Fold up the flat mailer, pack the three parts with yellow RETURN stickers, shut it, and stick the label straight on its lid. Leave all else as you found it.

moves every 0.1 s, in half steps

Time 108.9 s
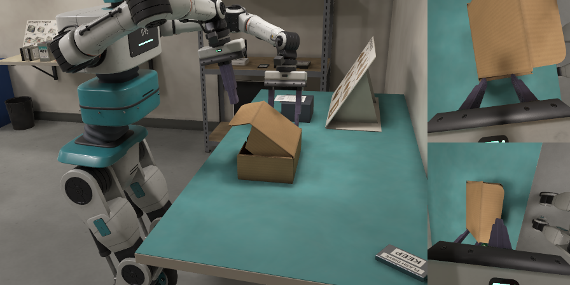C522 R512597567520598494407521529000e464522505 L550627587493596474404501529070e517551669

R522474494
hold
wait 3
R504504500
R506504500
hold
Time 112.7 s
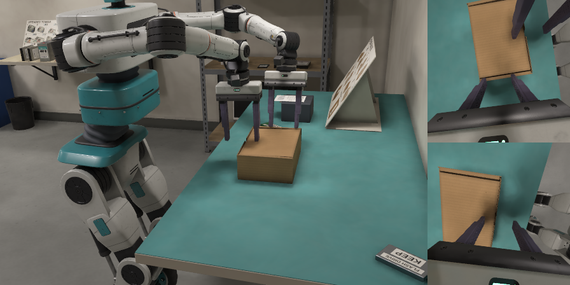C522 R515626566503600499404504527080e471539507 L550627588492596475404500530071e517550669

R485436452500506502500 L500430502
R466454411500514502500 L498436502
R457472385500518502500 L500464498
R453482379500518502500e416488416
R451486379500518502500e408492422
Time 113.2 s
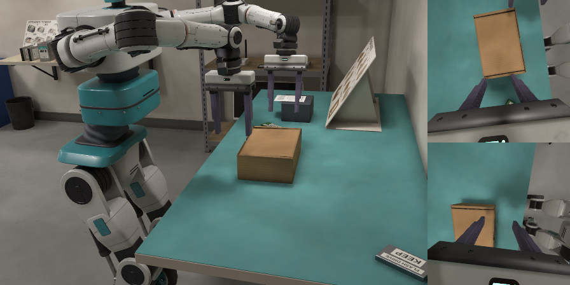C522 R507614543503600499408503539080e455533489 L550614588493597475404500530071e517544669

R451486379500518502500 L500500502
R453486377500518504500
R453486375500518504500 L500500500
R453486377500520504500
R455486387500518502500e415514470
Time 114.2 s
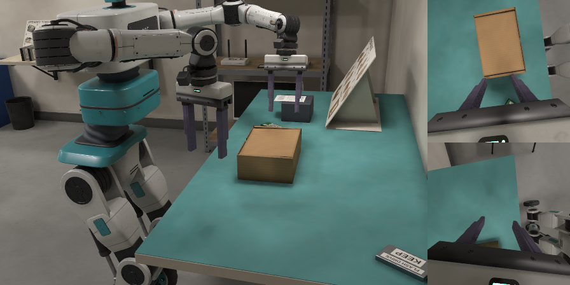C522 R490609500500600500419500558080e421537471 L550614588493597475404500529071e517544669

hold
R500500502
L500500498
R498498500
hold
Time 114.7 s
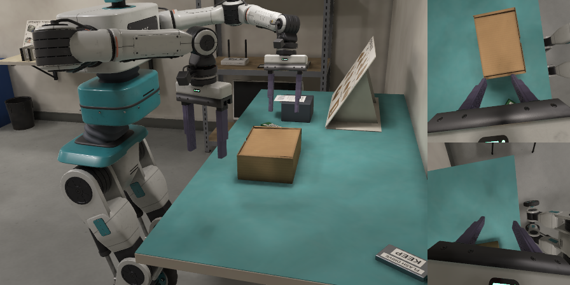C522 R490609500500600500418500558080e421537471 L550614588493597475404500530071e517544669

R500500500
hold
B501500504
B505500517
B511500534
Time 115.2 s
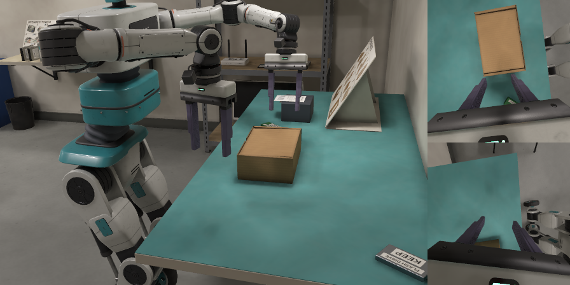C522 R494609502500600500417500555080e424537471 L551614592494597475404501526071e516544671

R504502502 L502502504 B516501549
B519501559
R502500502500500500500 B520501564
L500500502 B520501564
B518501558
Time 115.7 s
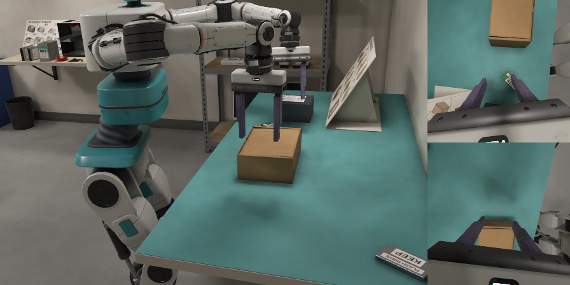C522 R527609522500600500406500535080e464537475 L561614623500597474400500504071e509544691

B514501547
B510501532
L498498496 B505500515
R498500496 L500500496
L500500496
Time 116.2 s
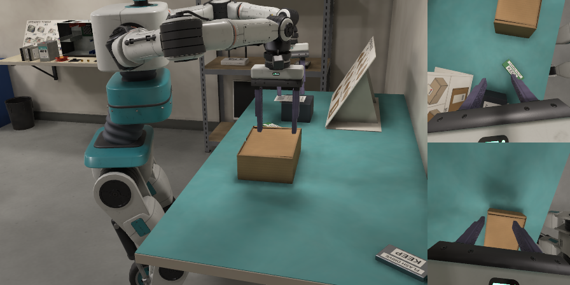C522 R536609531500600500404500527080e482537481 L563614634501597474400500496071e505544700

hold
hold
hold
hold
L491498526488476520460
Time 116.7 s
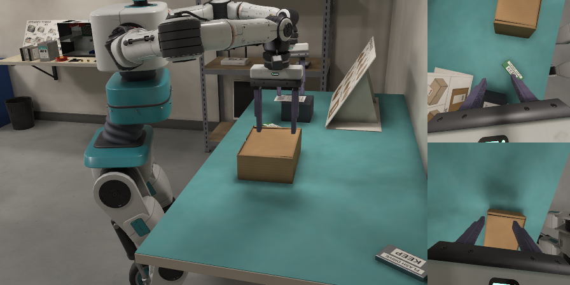C522 R536609531500600500404500527080e481537480 L563614634500596473400499494071e505544699

L481498552479452538500
L479498564473444547500
L479494562473444547500
L481494560475444547500
L481494558475446547500
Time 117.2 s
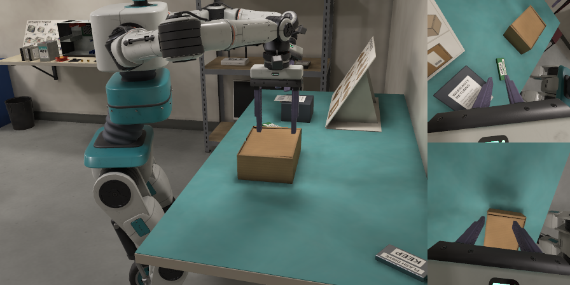C522 R536609531500600500404500527080e481537480 L557613651482582446427452452030e499552710

L483492558473446547500
L487492560475444547500
L487492562475444547500
L489492562475446545500
L489492562475446545500
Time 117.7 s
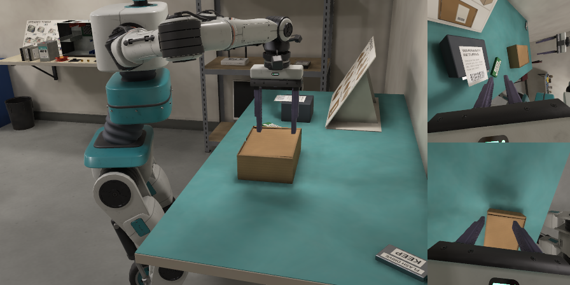C522 R536609531500600500404500527080e481537480 L554611668488558419485418444031e489559721

L491492562473444547500
L493492564473444547500
L495494566475446547500
L495494566475446547500e441500537
L495494562477448543500
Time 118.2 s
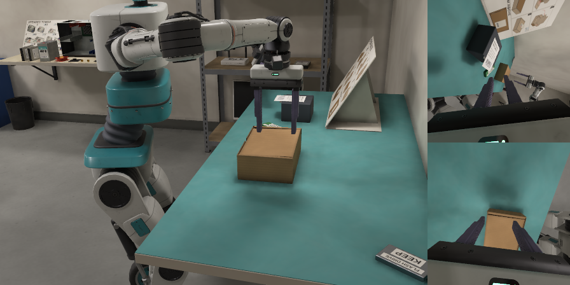C522 R536609531500600500404500527080e481537480 L552609686514536408547415475031e474563731

L497496540485468526500
hold
hold
hold
L504530486498500488500
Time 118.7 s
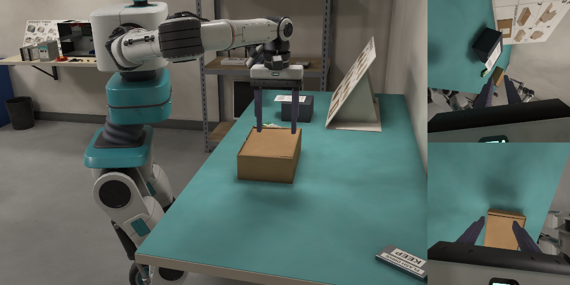C522 R536609531500600500404500527080e481537480 L552609689521532408554417483031e469563734

L505562472494500478500
L507574466493500476500
L509568462494498478500
L513552448496498484500
L517536438498500492500
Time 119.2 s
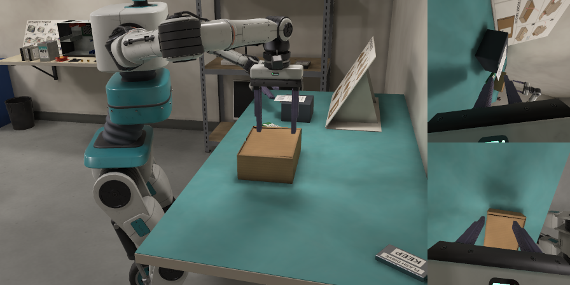C522 R536609531500600500404500527080e481537480 L554625679526523406538408488031e472574730

L515520448
L509512466
L504504486
L500500496
hold
hold
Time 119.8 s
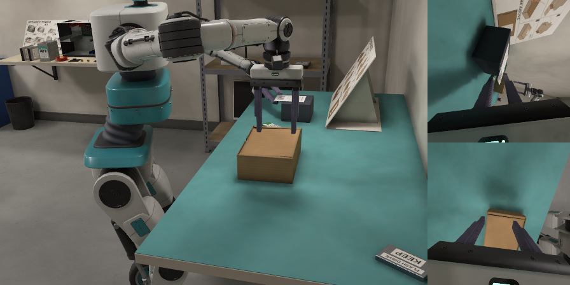C522 R536609531500600500404500527080e481537480 L557628671526522406538408488031e474576728

L500500500500500500470
hold
hold
hold
hold
hold
